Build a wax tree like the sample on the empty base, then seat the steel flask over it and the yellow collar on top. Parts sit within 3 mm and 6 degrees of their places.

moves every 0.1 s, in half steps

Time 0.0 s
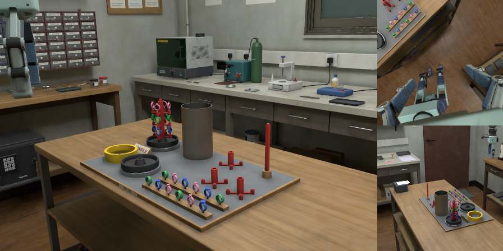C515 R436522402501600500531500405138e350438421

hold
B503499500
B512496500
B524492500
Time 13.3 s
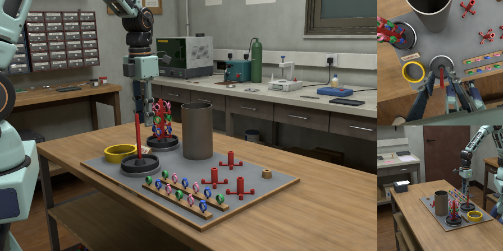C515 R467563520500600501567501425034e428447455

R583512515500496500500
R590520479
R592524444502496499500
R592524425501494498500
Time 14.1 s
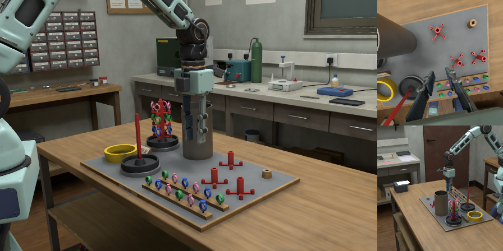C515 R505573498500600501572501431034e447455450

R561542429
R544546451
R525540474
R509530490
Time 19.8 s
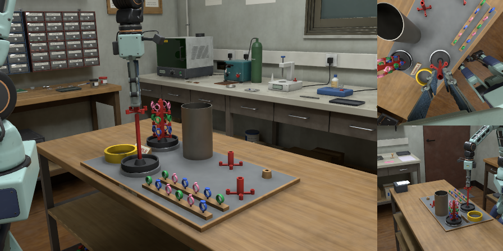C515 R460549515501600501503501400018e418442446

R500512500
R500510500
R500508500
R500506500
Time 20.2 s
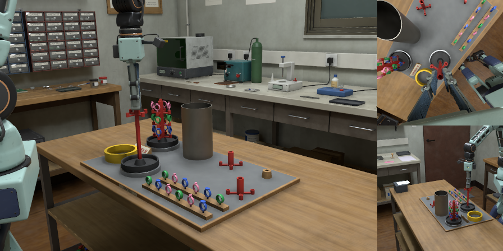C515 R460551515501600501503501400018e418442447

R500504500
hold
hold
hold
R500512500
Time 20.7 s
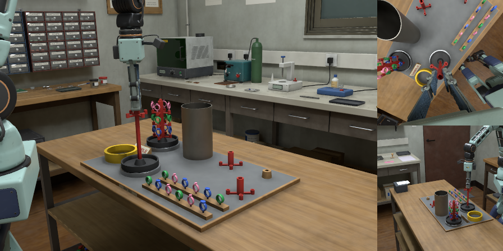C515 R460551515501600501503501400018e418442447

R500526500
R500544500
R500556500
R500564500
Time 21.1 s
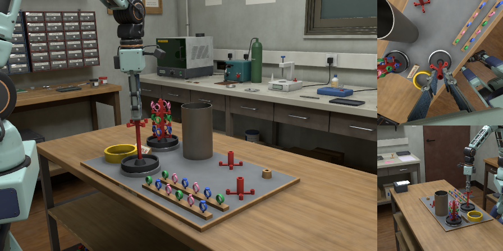C515 R460560515500600501503501400018e421444451

R500562500
R501562498
R501560498
R500556500
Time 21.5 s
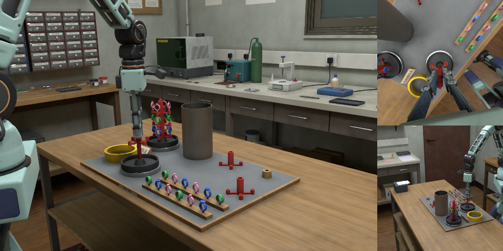C515 R460574515500600501503501400018e425447457

R500550500
R500542500
R500530500
R500518500
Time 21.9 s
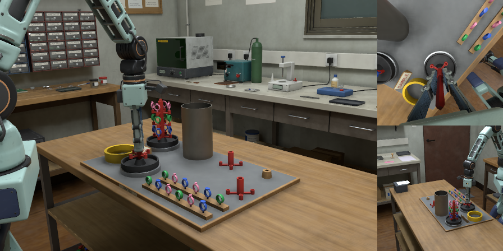C515 R460583515500600501503501400018e429450461

R500510500
R500506500
R500504500
hold
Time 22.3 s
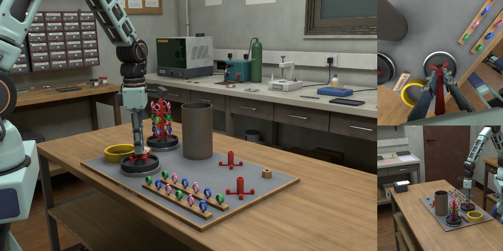C515 R460585515500600501503501400018e429451462

hold
hold
R500500500500500500516
hold
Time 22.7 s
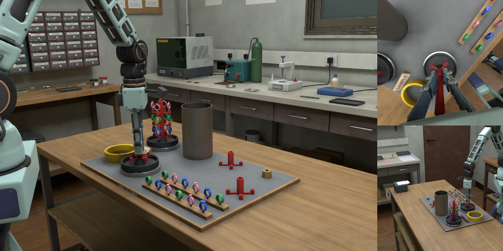C515 R460585515500600501503501400024e429451462

hold
hold
hold
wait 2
R500486500
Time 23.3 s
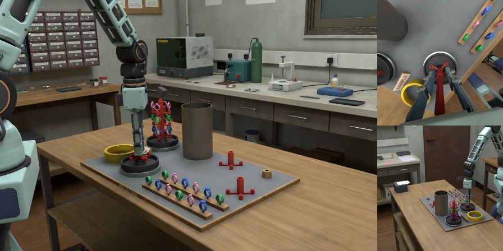C515 R460584515500600501503501400034e429451462

R502470501
R515454500
R530448497
R548460492500496500500
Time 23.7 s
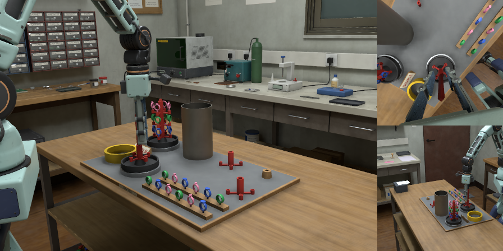C515 R465574514501600501503501400034e427448458

R557480478500488500500
R554490447500472500500
R540488416500456500495
R525484397500446500500
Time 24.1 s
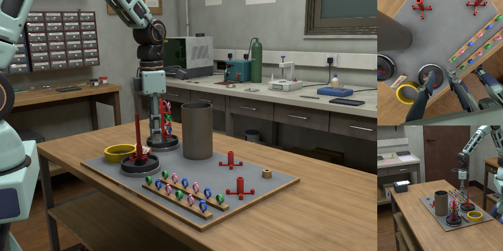C515 R475572501500600502527501404034e430446451

R514488391498444499500
R511498397498446499500
R507512408498450499500
R506530425498462501500
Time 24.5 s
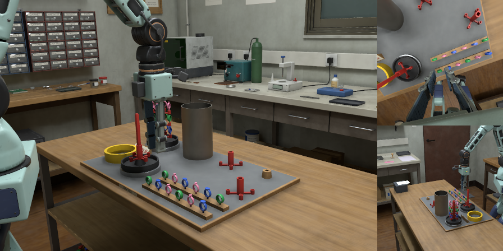C515 R478572480501600501562501421029e427442439

R504546445498478501500
R504558466498490499500
R502560480
R501546490
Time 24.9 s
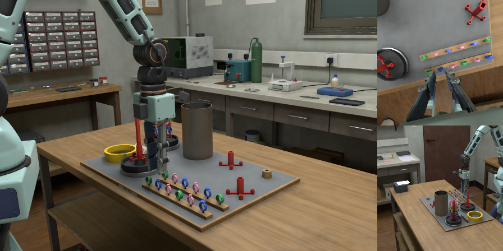C515 R478584473500600501567500426029e433445440

R499530496
R498514499
hold
hold
hold
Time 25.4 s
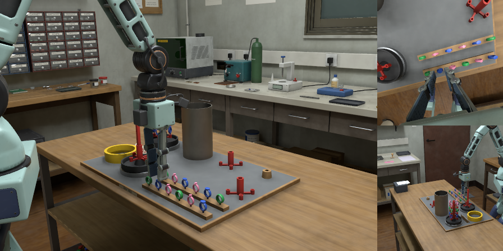C515 R478587473501600501567500426029e436446441

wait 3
R502508501
R502518501
R500526500
R500526500
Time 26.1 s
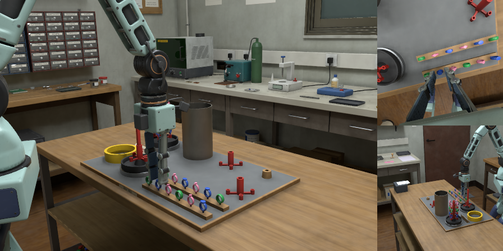C515 R478590473500600501567500426029e439448443

R500520500
R500512500
R500506500
hold
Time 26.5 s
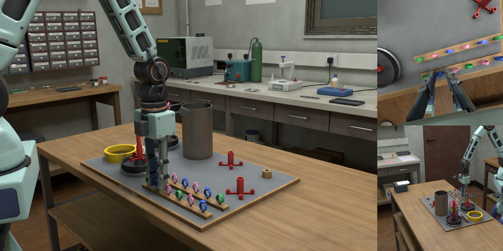C515 R478594473500600501567500426029e441449444

hold
R500500500500498500492
hold
R500500500500500500500
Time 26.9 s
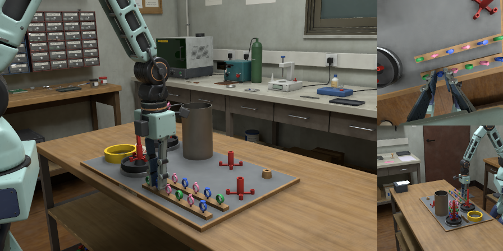C515 R478594473500600501567500426022e441449444

hold
hold
hold
R500486500
R497472503
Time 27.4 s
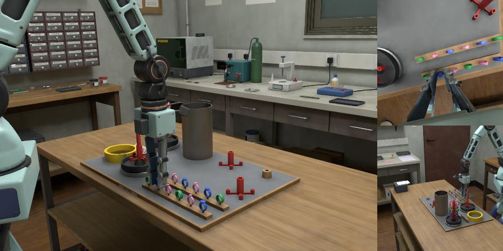C515 R478592473501600501567500426022e440449444

R488454517
R476444539
R461444566
R447454584
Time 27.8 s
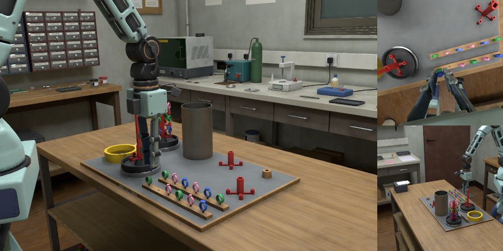C515 R472580483501600501567500426022e431444442

R442464593498500499500
R442472593
R444482588
R452492575
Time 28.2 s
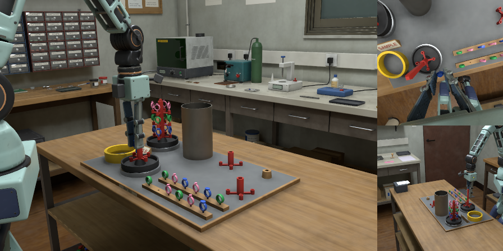C515 R459575502501600499567499426022e425444448

R466508557
R475520541
R485524521
R496518507
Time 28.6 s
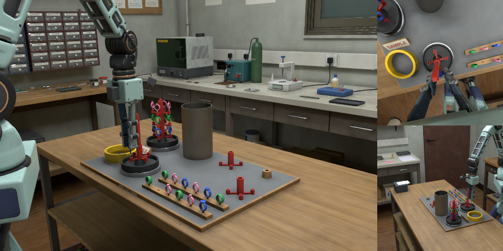C515 R454579510501600500567499426022e426446454

R500510500
hold
hold
hold
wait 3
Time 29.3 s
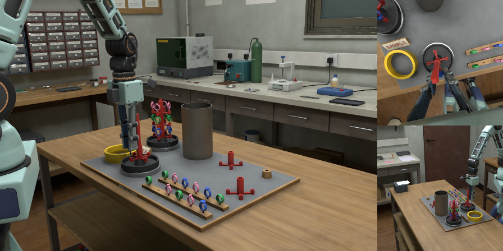C515 R455580510501600500567499426022e427447455

R500506500498500499500
R502510501
R501514502
R500514500500502500500
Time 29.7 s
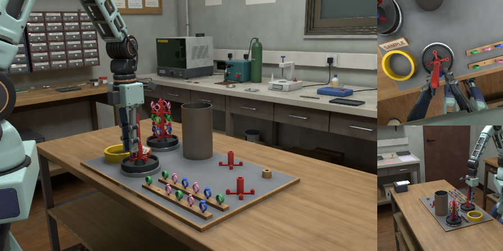C515 R455582510501600499567499426022e428447456

R498510499
R500508500
R500506500
hold
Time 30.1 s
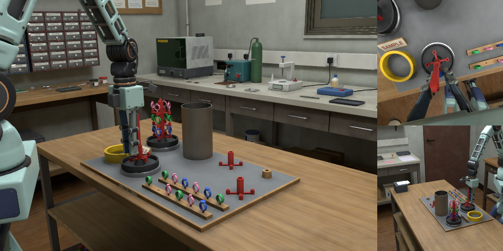C515 R455583510501600499566499425022e428448457

hold
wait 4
R500500500500500500513
hold
hold
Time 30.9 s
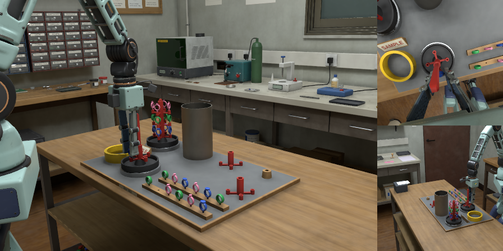C515 R455583510501600499566499425032e428448457

hold
hold
hold
hold
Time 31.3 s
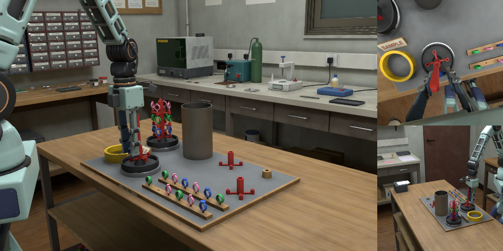C515 R455583510501600499566499425035e428448457

hold
hold
hold
hold
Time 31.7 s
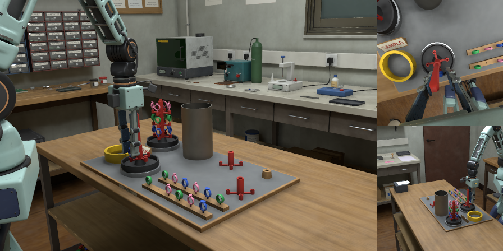C515 R455583510501600499566499425035e428448457

hold
hold
hold
hold
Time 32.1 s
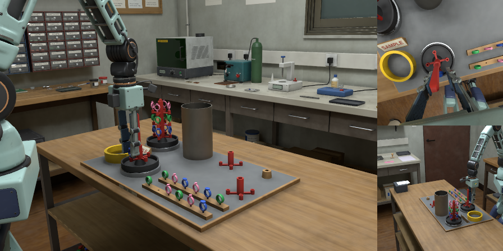C515 R455583510501600499566499425035e428448457

hold
hold
R500484500
R501466498
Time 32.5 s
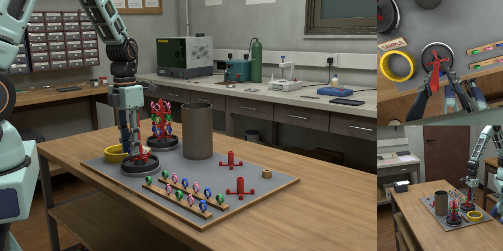C515 R455582510501600499566499425035e428448456

R496452484
R493450469500500500494
R495468448
R508494431
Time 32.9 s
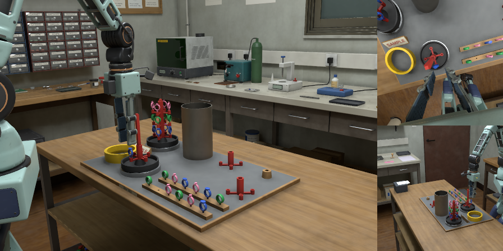C515 R454573503501600500566499425029e422443448

R542514425499500502500
R577520427501498502500
R599524434
R608524441
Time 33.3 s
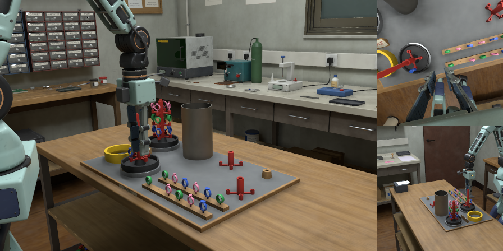C515 R468577488500600501567500426029e427443443

R609524445
R604524446
R587526455501500498500
R569528465
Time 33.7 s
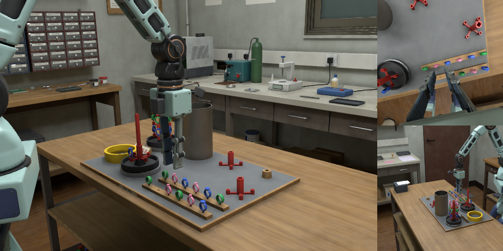C515 R490582477500600501567501426029e440448443

R539528481
R515524492
R502514501
hold
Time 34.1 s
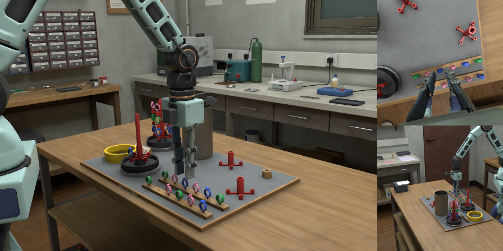C515 R496587474500600501567500426029e446451443

hold
hold
R500500500
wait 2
R500508500
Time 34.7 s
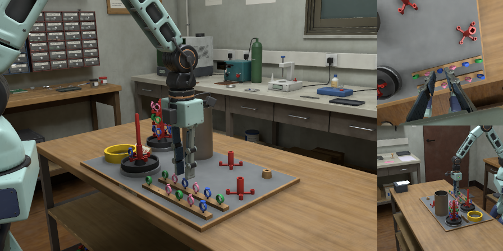C515 R496587474501600501567500426029e445451443

R500518500
R500526500
R500526500
R500520500
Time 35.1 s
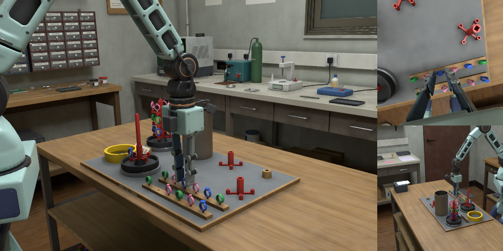C515 R496592474500600500567500426029e448454445

R500514500
hold
hold
R500500500500500500492
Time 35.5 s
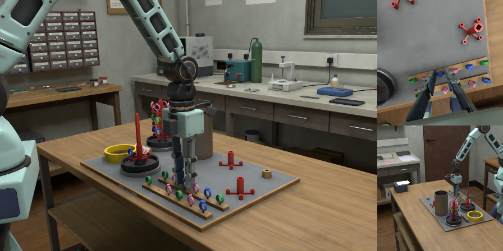C515 R496594474501600501567500426029e449454445

hold
hold
hold
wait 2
R500486500
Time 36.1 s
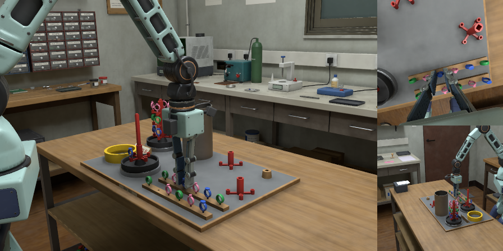C515 R496594474501600501567500426022e449454445

R499472504
R498456520
R495448544
R491456577
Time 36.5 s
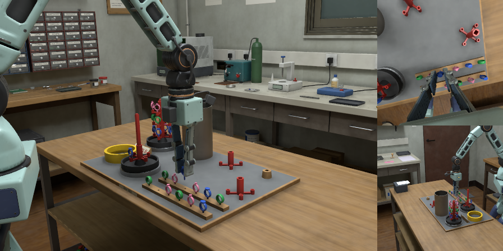C515 R495585479501600501567500426022e444451445

R484468600
R473478609
R457482606
R439484597
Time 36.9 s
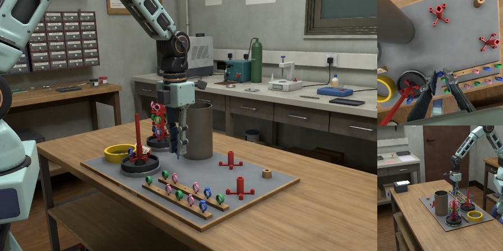C515 R489579501500600500567500426022e441452453

R427486582
R424486565502500501500
R425490553
R440500540
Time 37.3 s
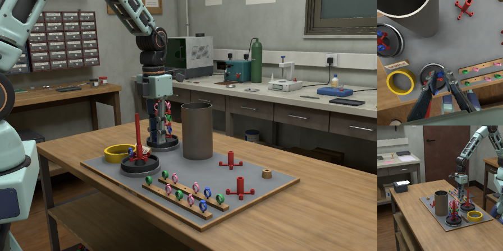C515 R473577516500600501567500426022e434451459

R456510528
R474516515
R490516505
hold
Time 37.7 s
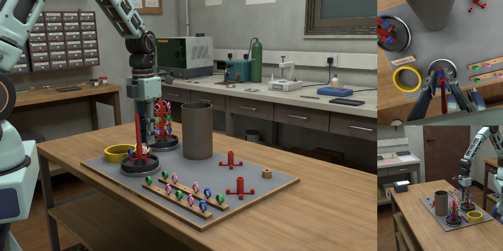C515 R466579520500600501567500426022e433452462

hold
hold
R500500500
hold
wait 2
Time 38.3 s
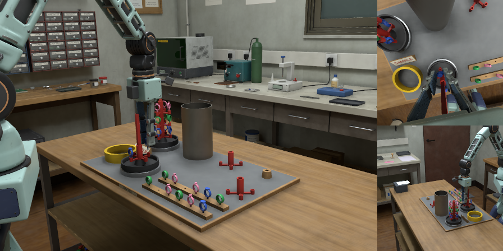C515 R466580520500600501567501426022e433452462

R500506500
R500510500501500498500
R500512500
R500512500
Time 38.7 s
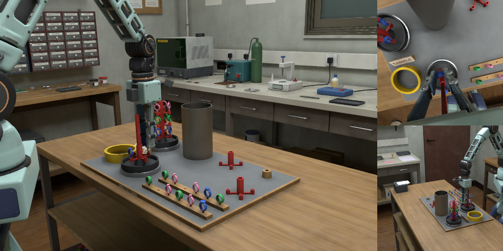C515 R466582520501600501567500426022e433453462

R500512500
R500510500
hold
R500502500
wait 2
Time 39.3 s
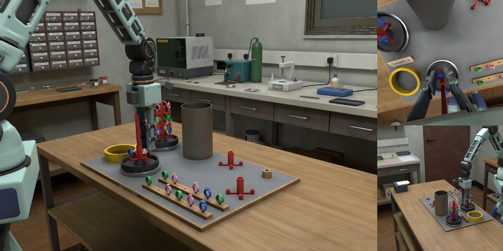C515 R466583520501600501567500426022e434453463

hold
hold
hold
R500500500500500500513
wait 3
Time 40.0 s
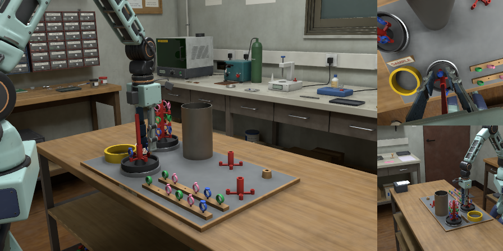C515 R466583520501600501567500426035e434453463

hold
hold
hold
hold
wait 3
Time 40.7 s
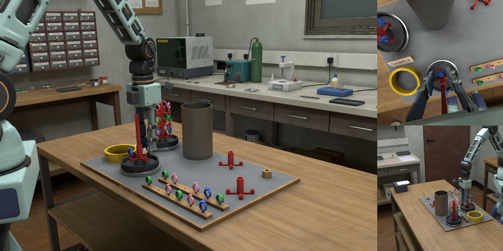C515 R466583520501600501567500426035e434453463

R502500501500494500500
R504502501499490502500
hold
R500500500500498500500
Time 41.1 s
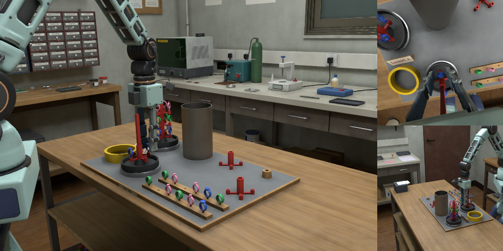C515 R467584520500600501570501429035e435454463

hold
hold
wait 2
R500500500500500500487
hold
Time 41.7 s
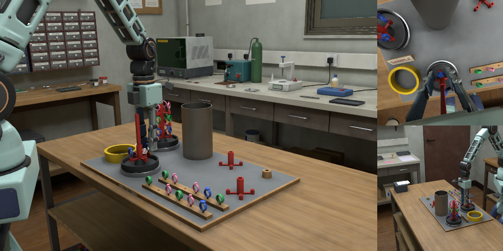C515 R466583520500600501571500429035e435454463

hold
hold
hold
hold
R500494500
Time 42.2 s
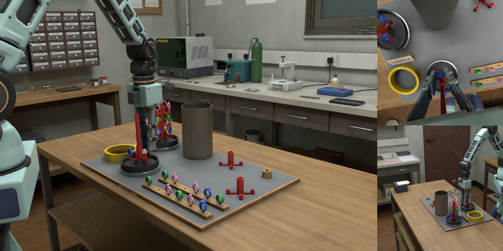C515 R466583520500600501571500429022e435454463

R500490500
R500488500
R500490500
hold
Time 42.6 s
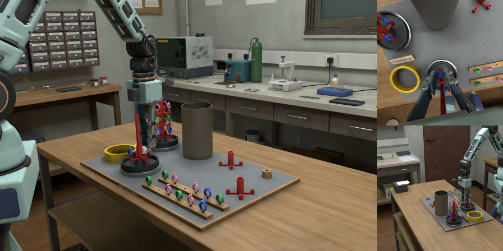C515 R466581520500600501571500429022e434453462

R500498500
R500496500496506499500
R499494502492510498500
R499496502494508498500
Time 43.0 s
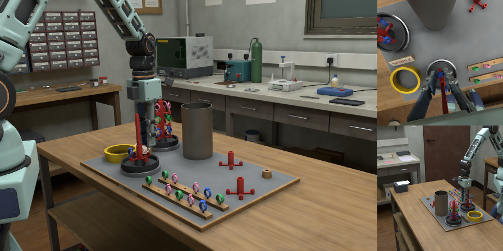C515 R466580520501600498567497426022e433453463

hold
hold
hold
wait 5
R498502499
